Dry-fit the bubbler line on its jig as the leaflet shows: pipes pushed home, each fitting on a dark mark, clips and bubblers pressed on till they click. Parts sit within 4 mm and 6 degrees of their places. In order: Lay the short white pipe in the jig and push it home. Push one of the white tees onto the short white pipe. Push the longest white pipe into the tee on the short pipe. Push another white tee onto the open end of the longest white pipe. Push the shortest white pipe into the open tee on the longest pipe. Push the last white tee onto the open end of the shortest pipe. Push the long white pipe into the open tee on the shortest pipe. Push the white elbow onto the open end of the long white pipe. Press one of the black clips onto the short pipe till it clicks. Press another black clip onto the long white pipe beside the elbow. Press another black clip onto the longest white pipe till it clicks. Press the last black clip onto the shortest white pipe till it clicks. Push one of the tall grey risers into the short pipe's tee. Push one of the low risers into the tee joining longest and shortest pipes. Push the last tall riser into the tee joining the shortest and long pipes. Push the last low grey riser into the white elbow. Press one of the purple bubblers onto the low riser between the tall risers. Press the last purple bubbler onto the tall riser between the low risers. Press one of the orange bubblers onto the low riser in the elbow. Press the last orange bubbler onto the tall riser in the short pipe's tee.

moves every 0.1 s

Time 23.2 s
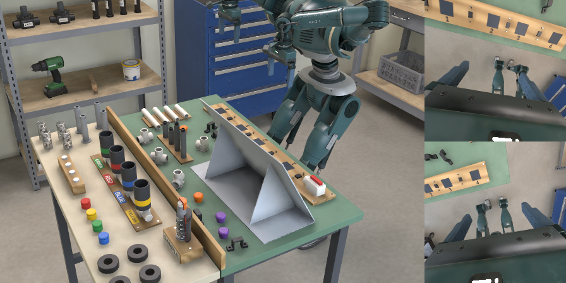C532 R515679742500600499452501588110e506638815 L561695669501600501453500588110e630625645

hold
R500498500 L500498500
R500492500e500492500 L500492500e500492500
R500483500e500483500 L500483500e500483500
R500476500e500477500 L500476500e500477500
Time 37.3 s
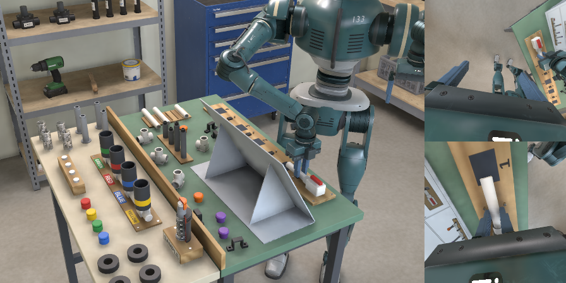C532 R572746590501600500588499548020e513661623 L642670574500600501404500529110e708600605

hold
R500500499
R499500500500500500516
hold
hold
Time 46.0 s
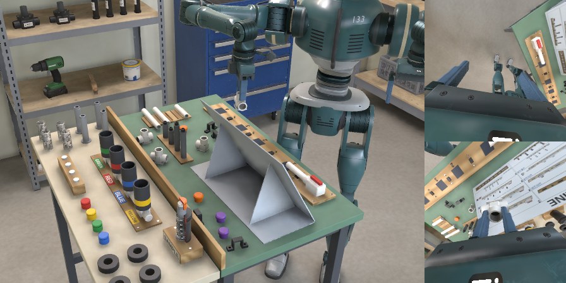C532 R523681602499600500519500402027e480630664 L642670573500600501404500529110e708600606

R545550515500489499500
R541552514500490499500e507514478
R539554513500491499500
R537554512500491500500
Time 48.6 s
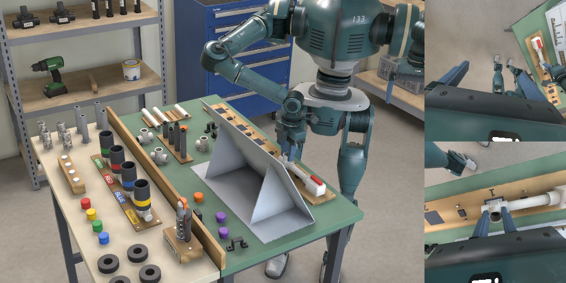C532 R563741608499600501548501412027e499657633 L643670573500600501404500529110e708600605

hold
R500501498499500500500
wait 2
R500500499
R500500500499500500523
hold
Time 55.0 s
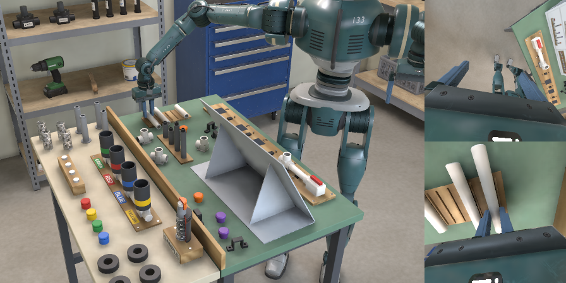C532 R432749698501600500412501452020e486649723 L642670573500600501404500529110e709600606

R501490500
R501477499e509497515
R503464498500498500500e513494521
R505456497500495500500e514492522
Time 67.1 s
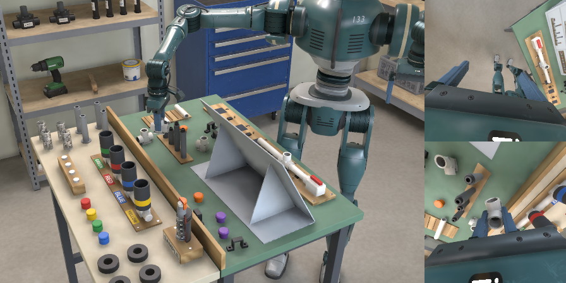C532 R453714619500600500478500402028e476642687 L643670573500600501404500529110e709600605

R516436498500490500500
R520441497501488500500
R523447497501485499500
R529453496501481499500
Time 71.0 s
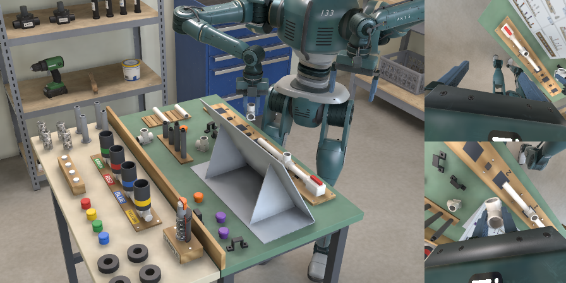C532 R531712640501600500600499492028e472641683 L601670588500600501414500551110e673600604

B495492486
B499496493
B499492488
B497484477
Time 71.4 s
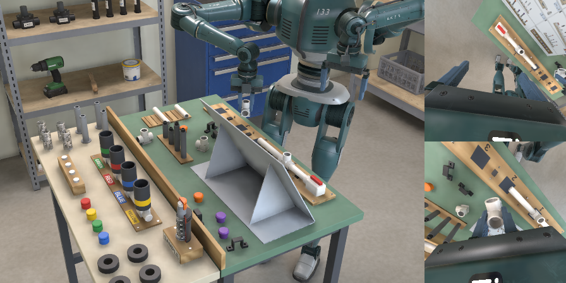C532 R527712645500600501599500489028e470641691 L596671590500600501416499554110e667600604

B495476466
B493471459
B492468454
B492467453
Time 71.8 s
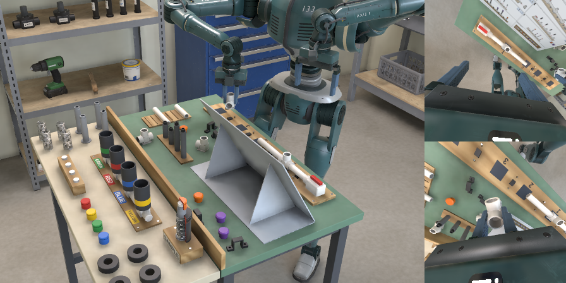C532 R512712662501600501597500477028e461641714 L574670600500600501422500563110e648600605

B493469456
B494472461
B495478469
B497486479
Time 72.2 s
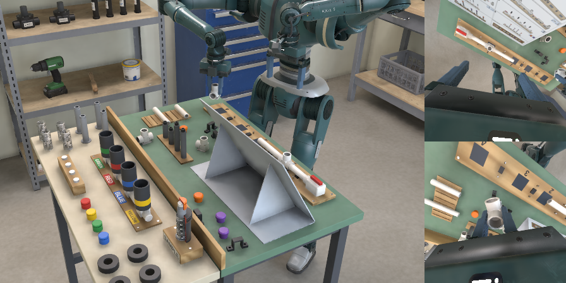C532 R501712679501600500594499467028e455641738 L555670611501600501429500571110e627600608

hold
hold
hold
hold
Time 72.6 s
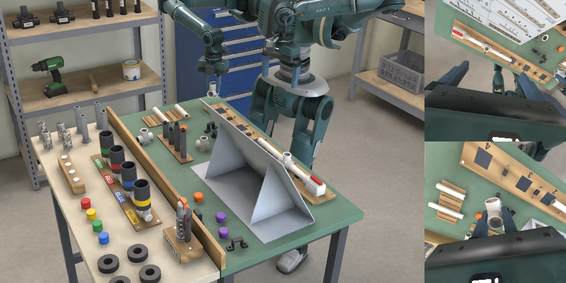C532 R499712682501600501594500465028e454641741 L552671613500600501431500573110e625600609

hold
hold
hold
R507504496500496500500
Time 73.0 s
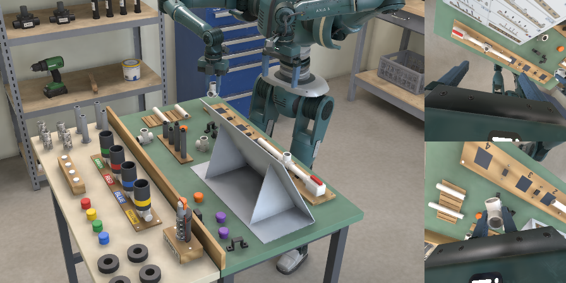C532 R498712683501600500594500465028e454641741 L552670613500600501431500573110e625600609

R515509491500491500500
R529516483500482500500
R540522475500475500500
R547526469500471500500
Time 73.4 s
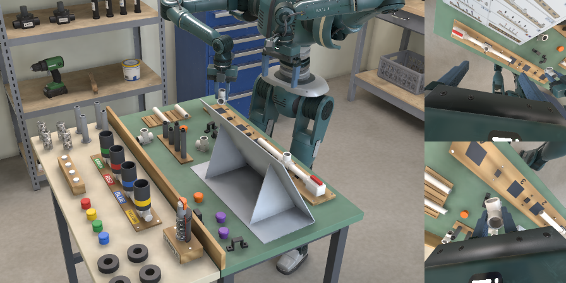C532 R509719676500600501599500488028e458646727 L552670614500600501431500573110e625600609

R550527465499470500500
R549527464499469500500e537517446
R545527465499471500500e539516453
R537529470499476500500e535518465
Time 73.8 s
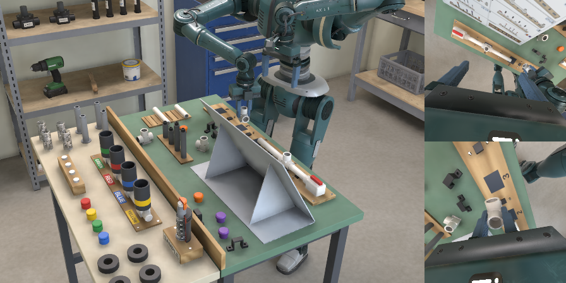C532 R527729663500600501596500526028e473653704 L552670614500600501431500573110e625600609

R528531478499482499500e529519476
R516527487499489499500
R506520494
R501511498
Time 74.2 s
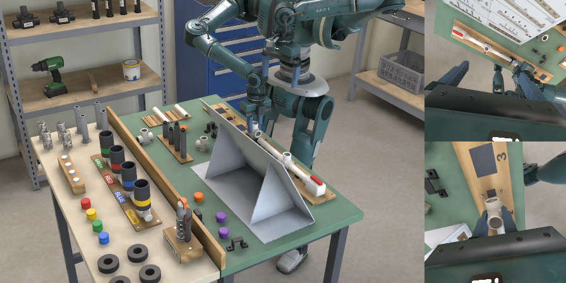C532 R538741655500600500588500548028e482660698 L552670614500600501431500573110e625600609

R500504500500500500500
hold
R499500500
hold
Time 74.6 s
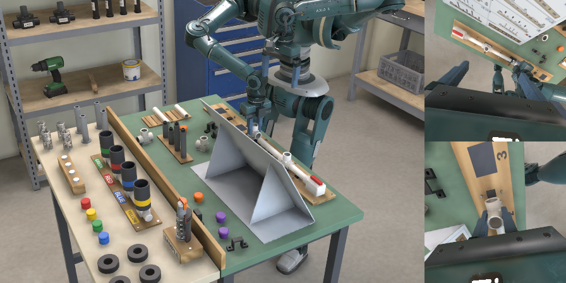C532 R538742655500600500588500548028e483661697 L552670614500600501431500573110e625600609

hold
hold
R501503499
R502507497
R502508497499500500500
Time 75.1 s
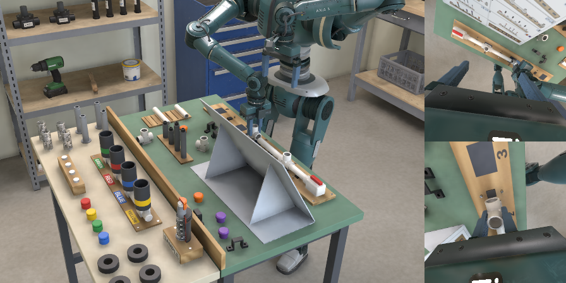C532 R538744654500600500588500548028e483662697 L552670614500600501431500573110e625600609

R502506497
hold
R501501499
R504500493
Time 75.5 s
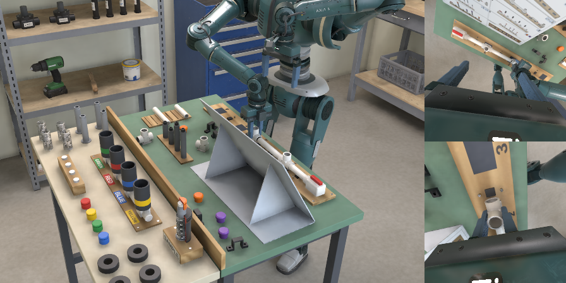C532 R538745653500600499588500548028e484663697 L552670614500600501431500573110e625600609

R507500487
R508500487
R505500491
R502500495
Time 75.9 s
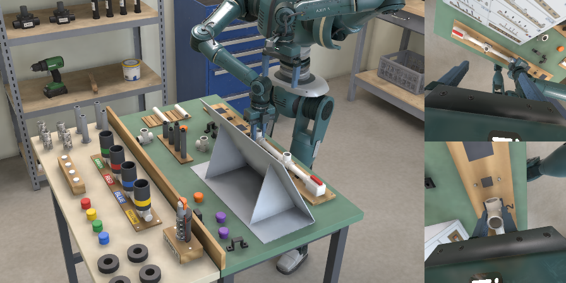C532 R541746649500600500588500547028e488663694 L552670614500600501431500573110e625600609

hold
hold
R501500498
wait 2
R500500499
R500500500500500500522
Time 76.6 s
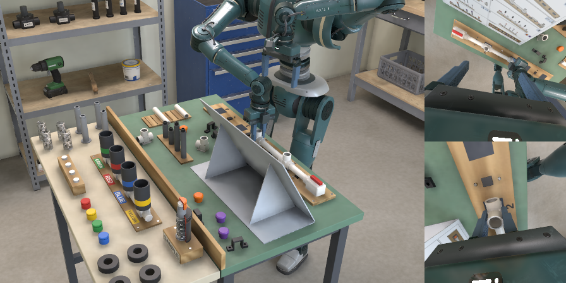C532 R541746649500600500588500548028e488664694 L552670614500600501431500573110e625600609

hold
hold
hold
hold
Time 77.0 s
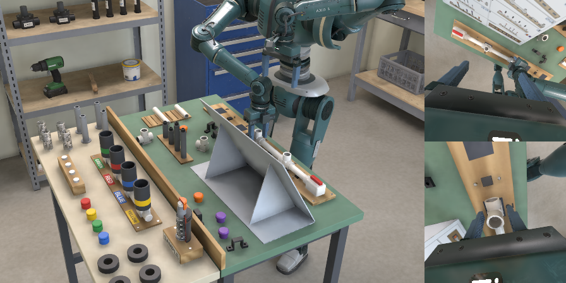C532 R541746649500600500588500548050e488663694 L552670614500600501431500573110e625600609

hold
R500491500
R499480501500500500486
R496472503
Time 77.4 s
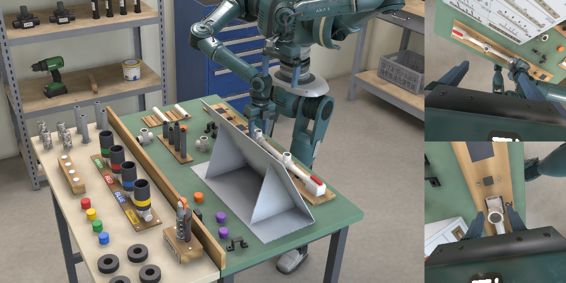C532 R541740649500600500588500548045e487661694 L552670614500600501431500573110e625600609

R490470508
R476477519
R463487531
R453497539
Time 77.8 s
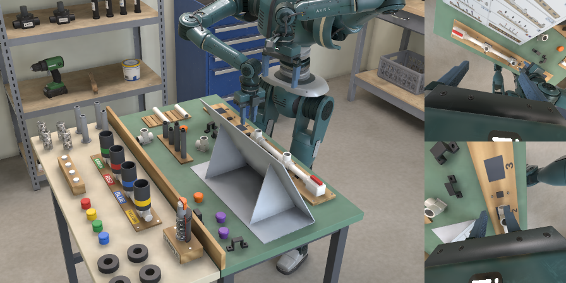C532 R532732656500600499588500548036e476654701 L552670613500600501431500573110e625600609

R450502541
R449504541
R449504541
R449503541e473488556
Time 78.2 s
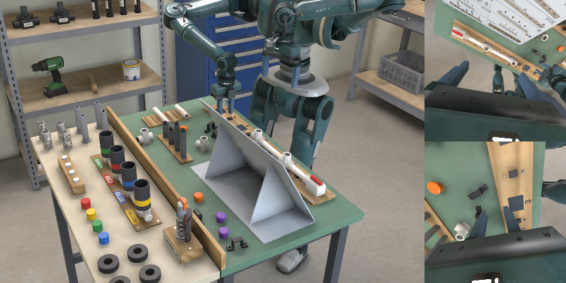C532 R508733676500600499588500548036e461651723 L552670614500600501431500573110e625601609

R448502541
R448501541
R448501541
R449501541
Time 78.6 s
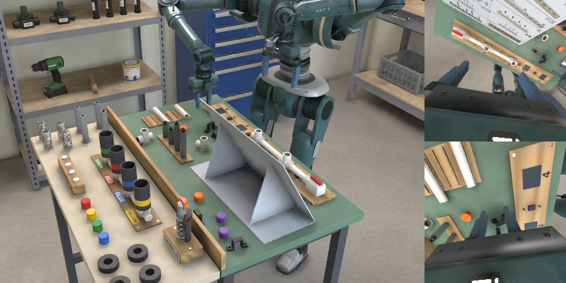C532 R486734693500600499588501548036e453647749 L552670614500600501431500573110e625600609

R449503540e500492557
R453507537501500499500e503492549
R459511531
R472513521
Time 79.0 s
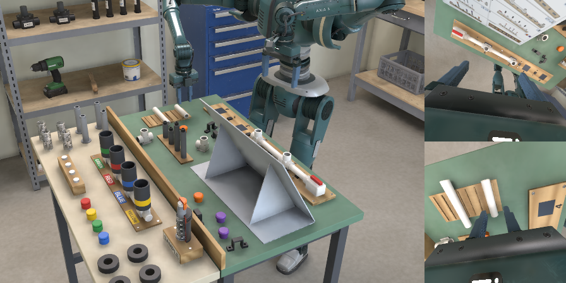C532 R467737708501600499588500548036e454644770 L552670614500600501431500573110e625600609

R486512512
R495508504500500501500
R498503501
hold
hold
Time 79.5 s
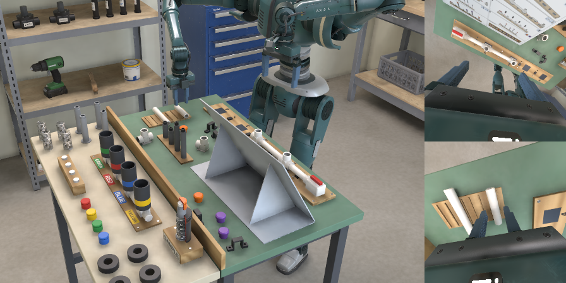C532 R465740709500600500588500548036e455645772 L552670614500600501431500573110e625600609

hold
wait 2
R500510498
R500519496
R501522497
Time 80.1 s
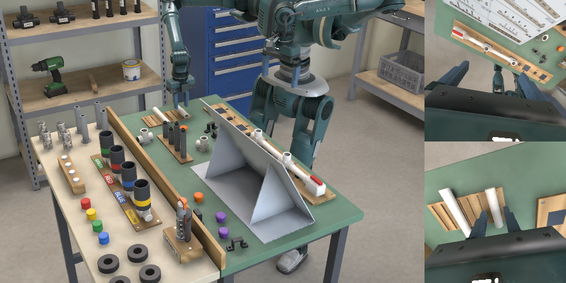C532 R465745708500600500588500548036e454647770 L552670614500600501431500573110e625600609

R500518499
R500511500
hold
hold
R500500500500500500464
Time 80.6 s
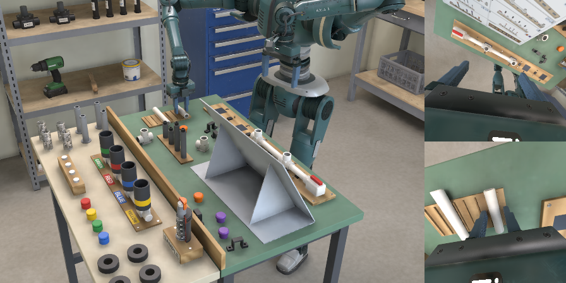C532 R465749708500600500588500548036e454650768 L552670614500600501431500573110e625600609

hold
hold
hold
hold
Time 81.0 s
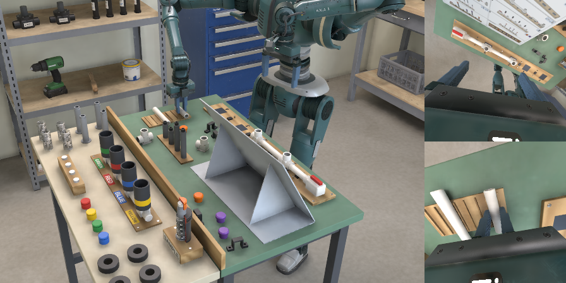C532 R465749708500600500588500548020e454650768 L552670614500600501431500573110e625600609

hold
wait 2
R500489500
R503478499
R514473496
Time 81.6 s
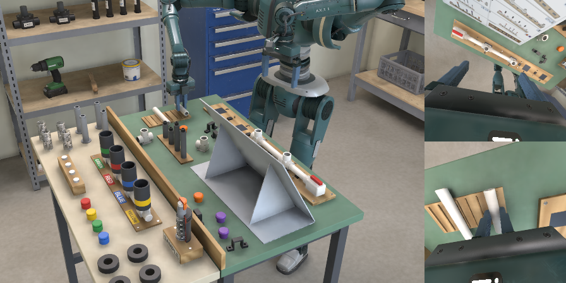C532 R465746708500600500588500548020e454648770 L552670614500600501431500573110e625600609

R528475493e498489495
R545482486501500500500
R557491480
R561496473
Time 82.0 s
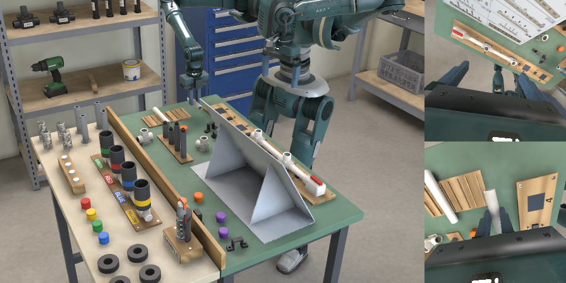C532 R483737703500600500588500548020e453646761 L552670614500600501431500573110e625601609

R560498467
R558498462e509513433
R557498459e516511430
R555499457
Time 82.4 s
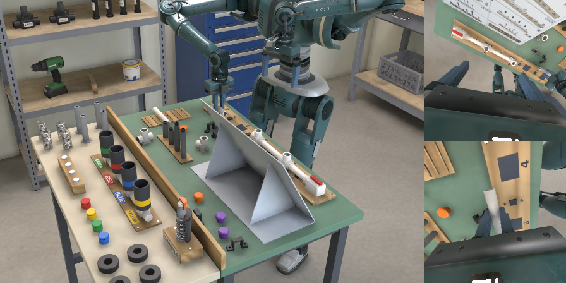C532 R507736687500600501588500548020e457652734 L552670614500600501431500573110e625600609

R553502457
R546508462
R537514469
R524517480
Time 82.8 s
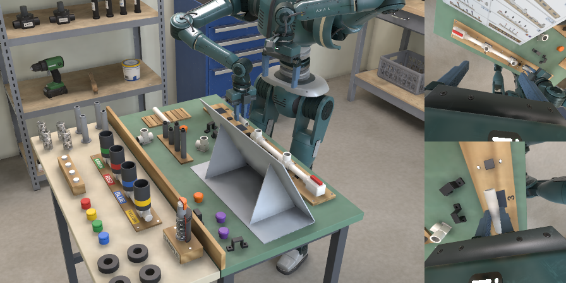C532 R527739671500600501588499547020e469659712 L552670613500600501431500573110e625600609

R512516490499500500500
R503510497
R500504499
hold
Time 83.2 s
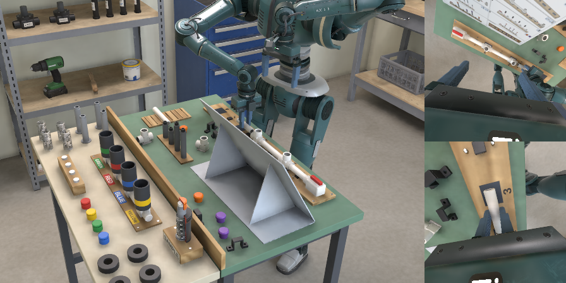C532 R530743669500600500588500547020e472663709 L552670614500600501431500573110e625600609

hold
hold
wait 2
R501504499
R502507498
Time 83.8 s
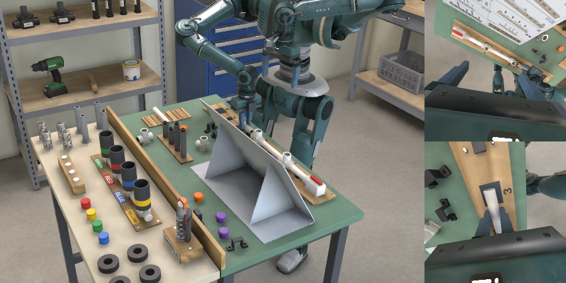C532 R530744669500600501588500547020e472663709 L552670614500600501431500573110e625600609

R504507495
R505504491
R507502488
R507501488
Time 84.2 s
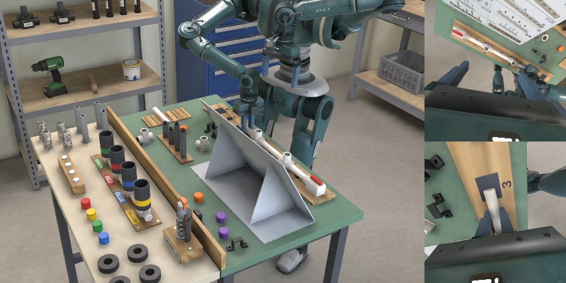C532 R532746665500600500588500547020e475665706 L552670614500600501431500573110e625600609

R506500490
R504500492
R503500495
hold
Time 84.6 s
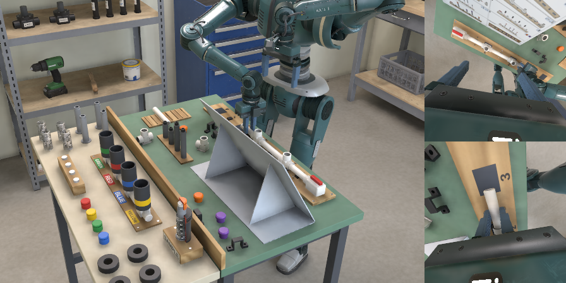C532 R534746662500600501588500547020e478665704 L552670614500600501431500573110e625600609

hold
hold
R501500499
R500500500499499500516
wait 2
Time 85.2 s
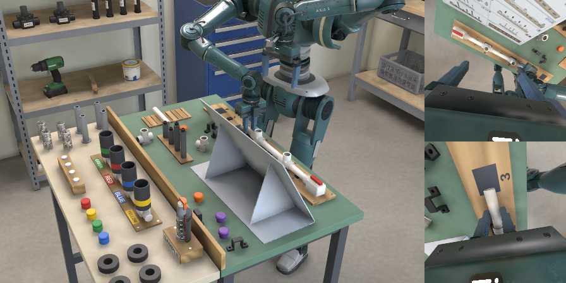C532 R534746662500600500588500548029e477665704 L552670614500600501431500573110e625600609

R500500500
hold
hold
R499491500
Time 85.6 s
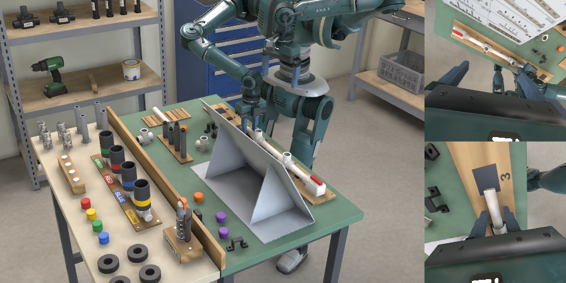C532 R534746662500600500588500548036e477665704 L552670614500600501431500573110e625600609

R496480500500502500514
R485472498500507499500
R472469497499512499500e479478516
R456469496498518499500e473477526
